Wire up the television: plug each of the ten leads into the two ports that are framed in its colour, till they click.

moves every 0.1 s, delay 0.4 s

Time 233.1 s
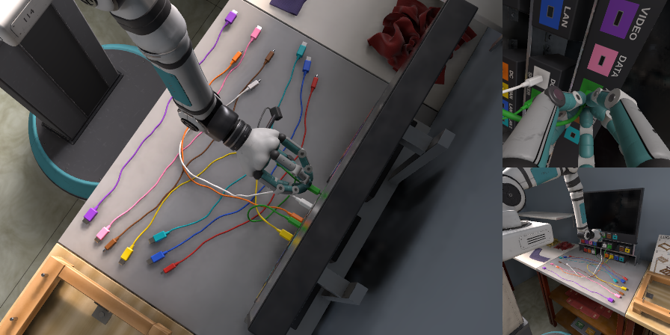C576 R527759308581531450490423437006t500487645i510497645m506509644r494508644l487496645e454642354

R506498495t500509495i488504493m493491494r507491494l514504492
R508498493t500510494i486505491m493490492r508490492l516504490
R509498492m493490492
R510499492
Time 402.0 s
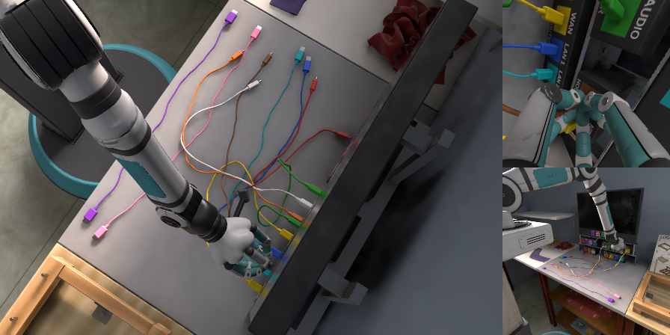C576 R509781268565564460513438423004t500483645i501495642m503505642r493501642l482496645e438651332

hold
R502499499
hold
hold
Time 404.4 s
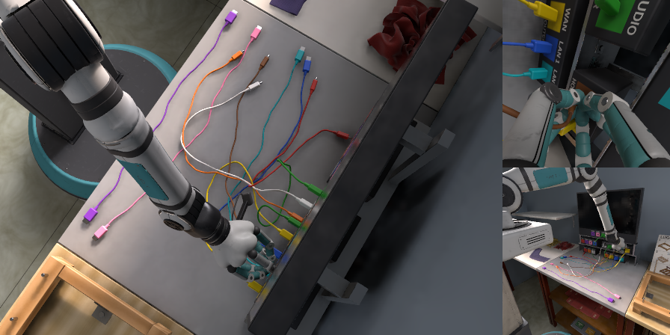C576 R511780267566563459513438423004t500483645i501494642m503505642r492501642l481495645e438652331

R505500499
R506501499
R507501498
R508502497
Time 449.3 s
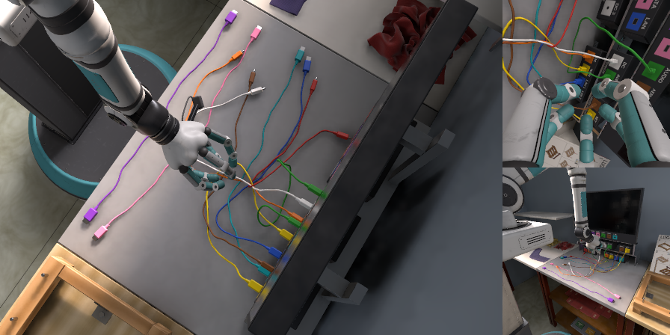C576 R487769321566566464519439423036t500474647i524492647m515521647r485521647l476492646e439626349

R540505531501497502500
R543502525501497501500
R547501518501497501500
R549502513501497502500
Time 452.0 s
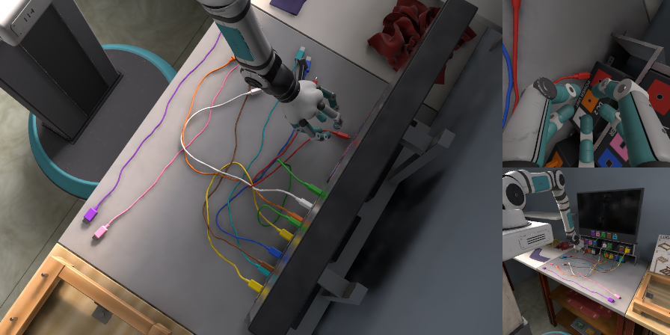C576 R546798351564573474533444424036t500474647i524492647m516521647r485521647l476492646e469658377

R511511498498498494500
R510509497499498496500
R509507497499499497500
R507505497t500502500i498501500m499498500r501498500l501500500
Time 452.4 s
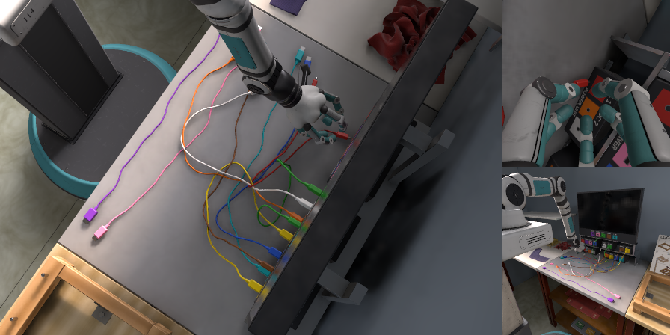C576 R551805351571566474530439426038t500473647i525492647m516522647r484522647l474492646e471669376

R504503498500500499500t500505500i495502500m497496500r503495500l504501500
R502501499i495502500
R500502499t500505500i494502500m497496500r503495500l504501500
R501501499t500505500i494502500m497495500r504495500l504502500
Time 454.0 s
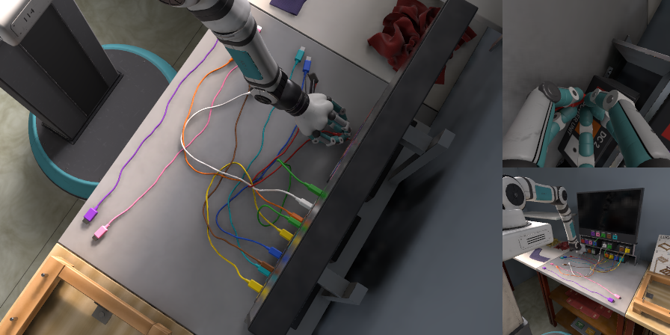C576 R557810349574562474528437428008t500482645i507496644m506509645r494505644l481496645e471678376

R498497501t500506497i494505496m495493495r506496496l509499496
R495492505500499500500t500507497i492505495m494492494r507495495l511500495
R491485511500498500500t500510495i489506492m492489492r509492493l515501493
R491481522500495499500t500512494i486507490m490487490r511489490l517501491
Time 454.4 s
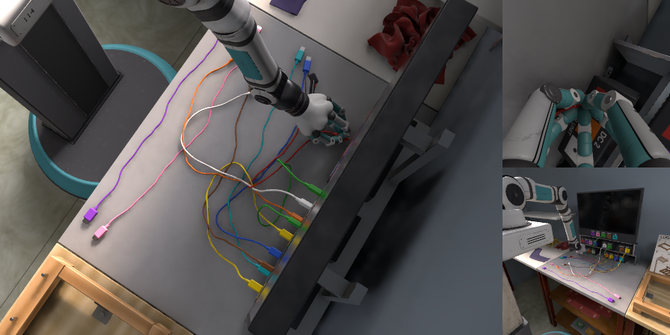C576 R557810349574562475528437428006t500483645i505496644m506508644r494503643l481498644e471678376

R494480532500491498500l517501491
R500484542499486499500m490487490l517501491
R504487549499483499500t500513492i484508487m489485487r513488488l520502488
R503490552500483498500t500512493i486508489m490486489r512489490l518501490
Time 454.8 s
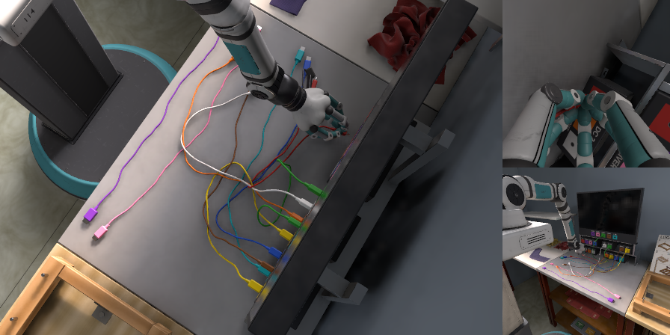C576 R555805354575562477530437429004t500484645i504496643m505507644r495502643l482498644e471671377

R497492548501486498500i485508489m490486488r512489489l519501490
R484495528500498497500i487508490m490487490r511490490l517500491
R471497505500511497500
R470498489500517497500t500513493i485508488m489486488r512489489l519501489
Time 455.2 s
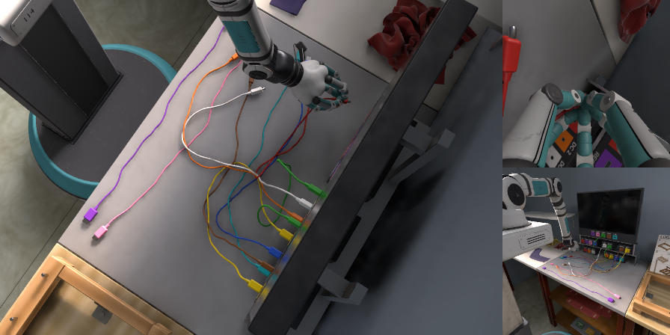C576 R555799375580560494544435438003t500484645i504495643m505506644r495502643l482499644e472665384

R476498483499517497500t500515491i483509486m488484485r514486486l522502487
R482501480499516498500t500517490i480510484m486482483r515484484l524502485
R488502479499516499500t500517489i479510482m486481482r516484483l525503484
R493503479499515499500t500515491i482509485m488483485r514486486l522502487
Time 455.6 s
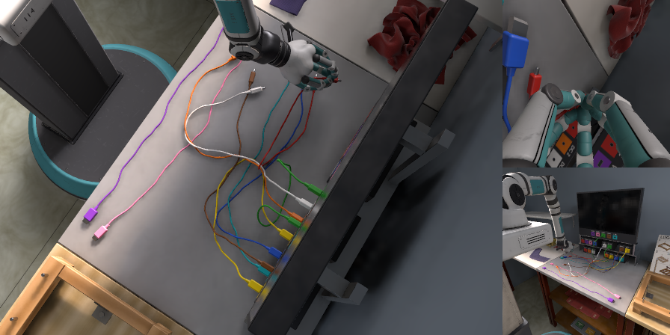C576 R546798380581557487536434434003t500484645i504495643m505506644r495502643l482499644e472663390

R499503478499513498500t500516490i480510484m487482484r515485484l524502485
R504504477500511498500t500515491i482510485m488483485r514486486l522502487
R508505476500510499500t500512493i486508489m490487489r511490490l517500490
R514506477499508499500
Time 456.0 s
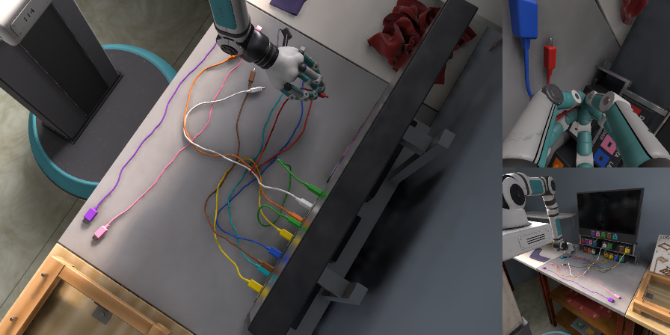C576 R541799371577555468518432429003t500485645i503495643m505506644r495501643l483499644e473665392

R517507480499506499500
R516506484
R513504488500501500500t500514492i484509487m489485487r513488488l521501488
R508502493t500512493i486508489m490487489r511490490l518501490
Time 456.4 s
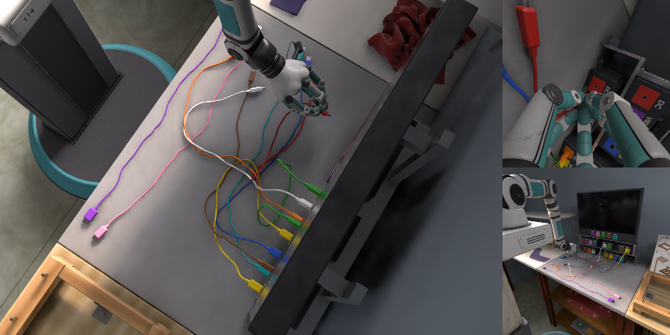C576 R545802361573553456506431428003t500484645i504495643m505506644r495502643l482499644e473670390

hold
R499498500
hold
hold
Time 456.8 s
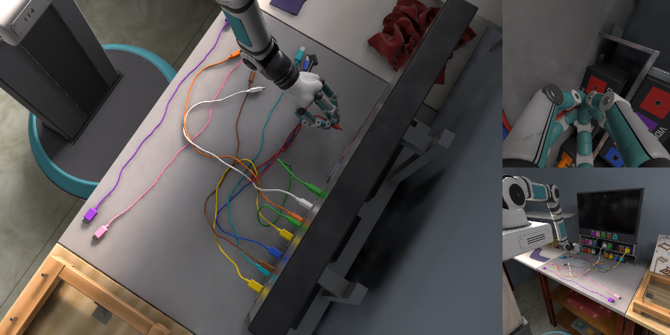C576 R551804355571553454504431428003t500484645i504495643m505506644r495502643l482499644e473675388

hold
R499497505500497500500
R498494511500493500500
R498492515500490500500
R499492518500489500500
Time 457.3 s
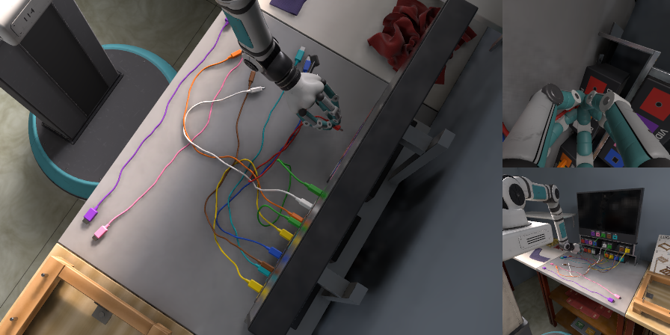C576 R551804355572553454504431428003t500484645i504495643m505506644r495502643l482499644e473675388

R500492521500487500500
R501491523500485500500
R503491525501483500500t500513492i485509488m489486488r512489489l519501489
R506490527501482499500t500515491i482509486m488484486r514487486l522502487
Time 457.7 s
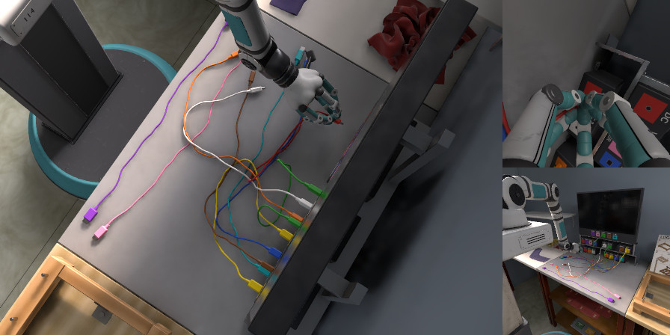C576 R551802361576553462512431429003t500484645i504495643m505506644r495502643l482499644e473671388

R508491529500481499500t500517490i480510483m486482483r515485484l524502485
R509492530500480500500t500518489i479511482m486481482r516484483l525503484
R510491531500480500500
R509488531500481500500
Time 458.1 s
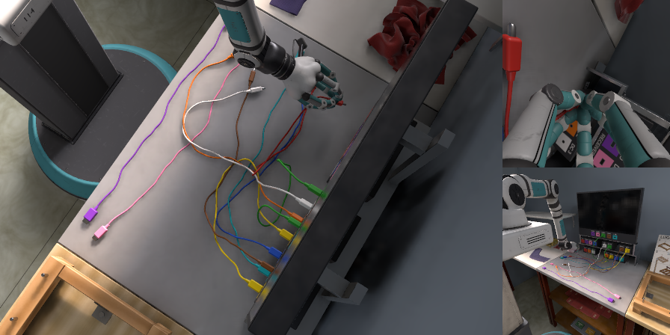C576 R553799372583553481528431433003t500485645i504495643m505506644r495502643l482499644e473667387

R504479532501484500500
R497469528501490500500
R484463512500501500500
R472462495500512500500
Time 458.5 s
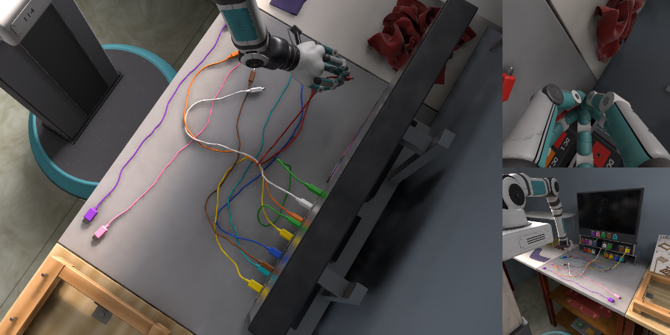C576 R557795386585553505546431444003t500485645i503495643m505506644r495502643l483499644e472665387

R466468485500517499500t500516490i481510484m487483484r514485485l523502486
R464478481499519499500t500517489i479510482m486481482r516483483l525502484
R463490480498520499500
R462500479497520499500
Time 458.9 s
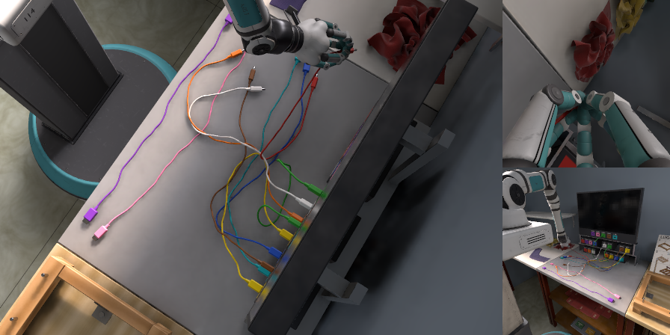C576 R553782395584553511550431447003t500485645i503495643m505506644r495501643l483499644e469649391

R463511479496520499500t500518489r516484482
R466519478494520499500
R475529479493519499500
R487537480492518499500
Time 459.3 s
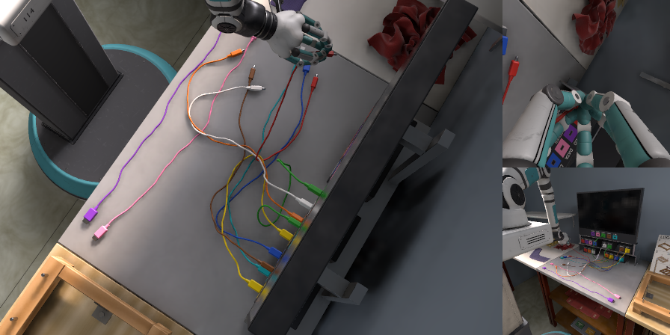C576 R538775386584552487533430437002t500485645i503495643m505506644r495501643l483499644e467642396

R502541479491515499500
R515538477491511500500
R523528477493507500500
R526517479496503500500
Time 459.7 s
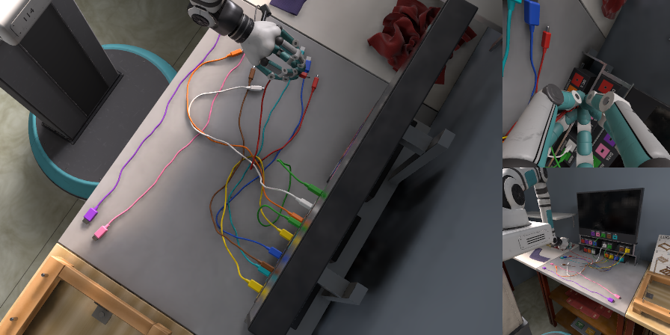C576 R527784377578549460515424436002t500485645i503495643m505506644r495501643l483499644e471655402

R525511482498501500500
R524507483
R524506485499500500500
R523505485
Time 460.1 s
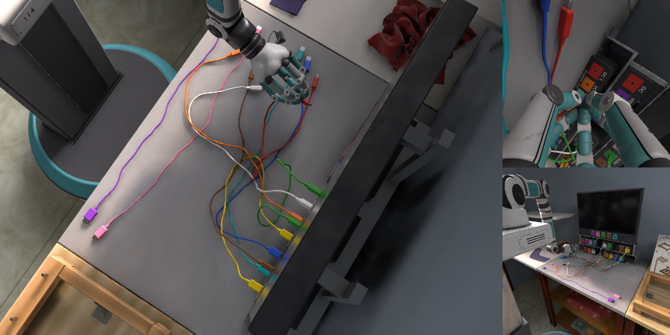C576 R534798367572542445506417444002t500485645i503495643m505506644r495501643l483499644e474672400

R519504487
R515502489t500516490i482510485m487483485r514486485l523502486
R508501494t500514492i484509488m489485488r512488488l520501489
Rt500512493i486508489m490487489r511490490l518500490
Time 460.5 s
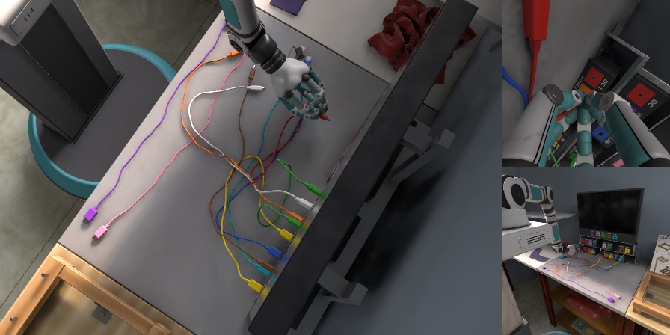C576 R546802360571541443505416446002t500485645i503495643m505506644r495501643l483499644e474678396

hold
hold
R502500498497500500500
R505501497494500500500
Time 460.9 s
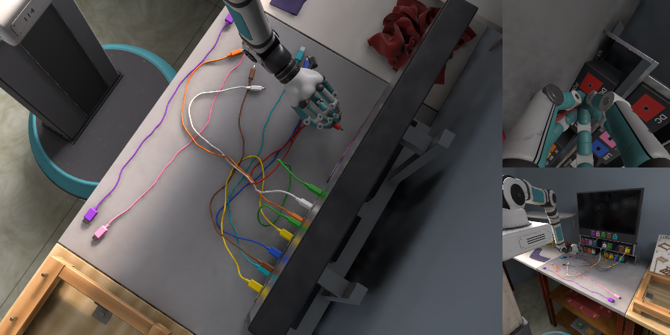C576 R552803356571541443506416446003t500485645i504495644m505506644r495501643l482499645e474681394

R506502497493500499500
R506501496493500499500
R507501495494500499500
R508500495496500499500
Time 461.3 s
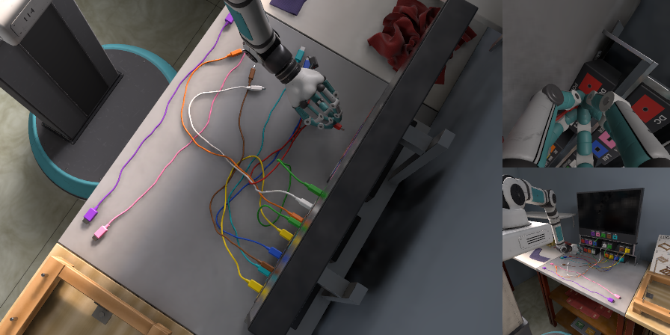C576 R552804356571540442506415448003t500485645i504495644m505506644r495501643l482499645e473683394

R506500495
R505499496
R503499497
R503498497500500500500
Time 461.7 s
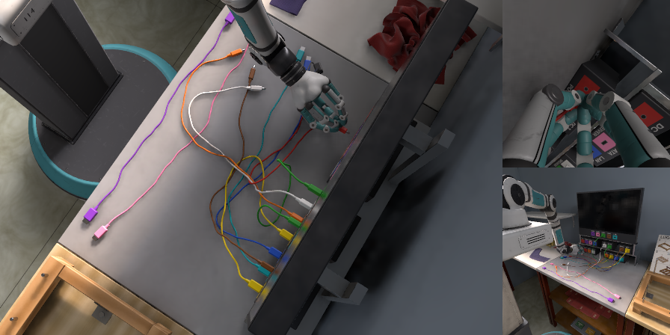C576 R556805354572533439505410457003t500485645i504495644m505506644r495501643l482499645e473689394

Rt500514492i484509487m489485487r512489488l520501489
Rt500515491i482510485m487483485r514487486l522502487
Rt500517489i479511482m486481482r515484483l525502484
Rt500518488i478511481m485480481r516484482l526502483
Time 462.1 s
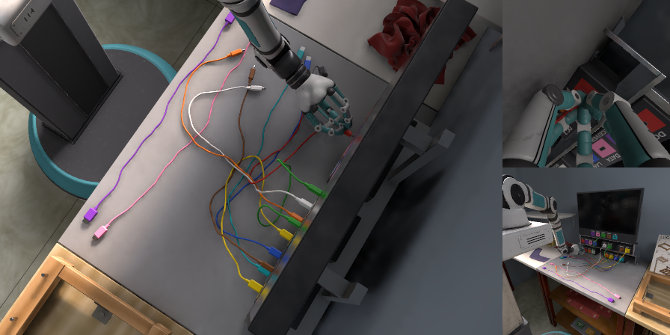C576 R558805353572533438505410457003t500485645i504495644m505506644r495501643l482499645e473691394

hold
R501497498
R501497497
R502498497
R502499498
hold
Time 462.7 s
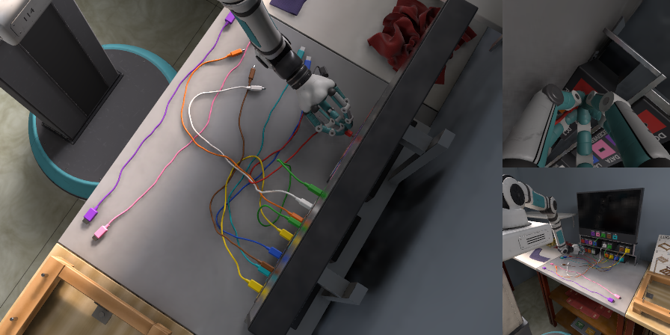C576 R559805353571533438505410457002t500485645i503495643m505506644r495501643l483499644e473690394

R501499497
R501498496
R501497496
R502497497
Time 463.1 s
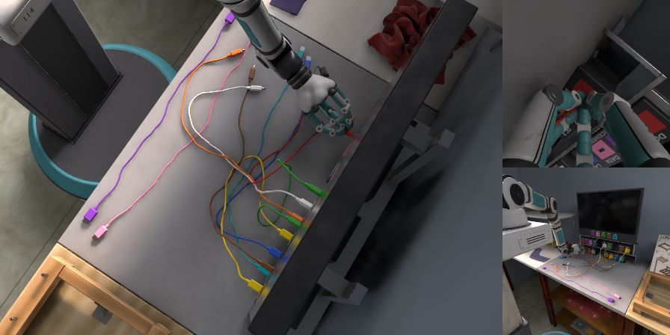C576 R559805353571533438505410457002t500485645i503495643m505506644r495501643l483499644e473691393

R502497498
R502498498
hold
hold
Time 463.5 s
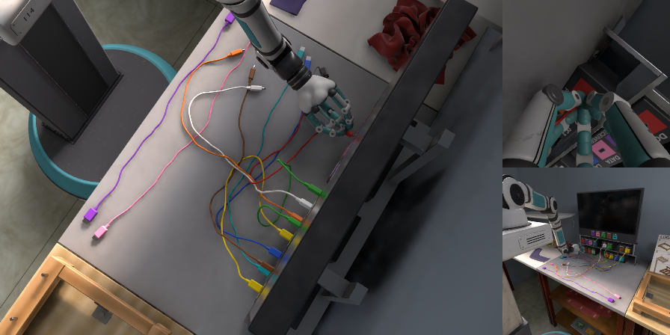C576 R559805352571533438505410457002t500485645i503495643m505506644r495501643l483499644e473691393

hold
hold
R502497497
hold
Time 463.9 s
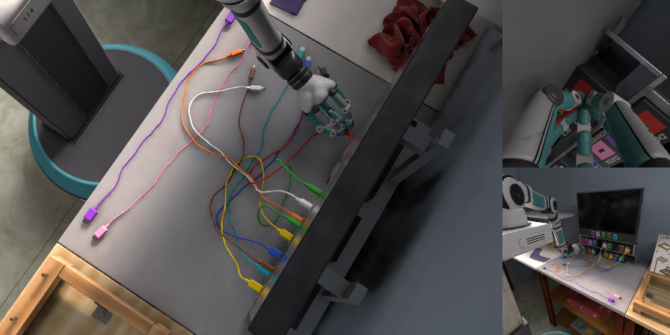C576 R559805352571533438505410457002t500485645i503495643m505506644r495501643l483499644e473691393

R502499498
R502500498
R502500496
R501499495
R501497495
R501496496
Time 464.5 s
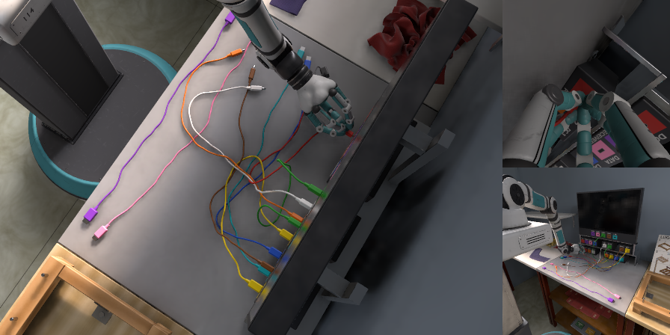C576 R559805352571533438505410457002t500485645i503495643m505506644r495501643l483499644e472691393

R502496498
R503497499
R503498498
R502499497
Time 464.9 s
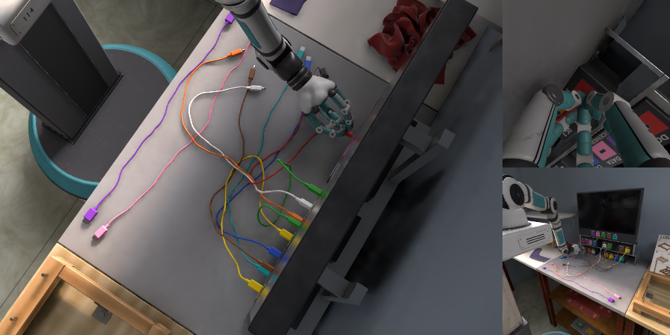C576 R559805352571533438505410457002t500485645i504495644m505506644r496501643l483500644e472691393

hold
hold
hold
R503497496t500515491i482509485m488484485r513487486l522503486
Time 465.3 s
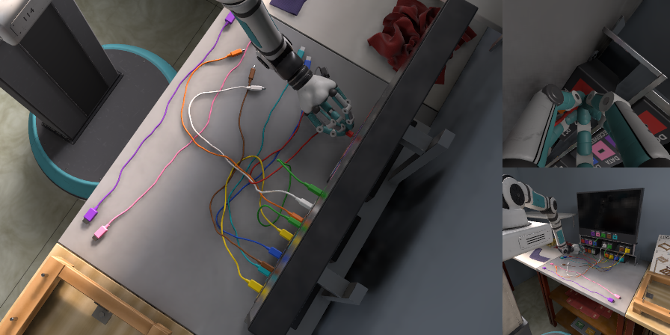C576 R559805352571533438505410457002t500485645i504495643m505506644r495501643l483500644e472691393

R505496495t500504496i498504494m497496494r504500495l510499494
R505495495t500491501i517498502m508512501r492516503l495495501
R503495496t500487502i523496504m512517503r488522505l489493503
Rt500486502r488520505l488492503
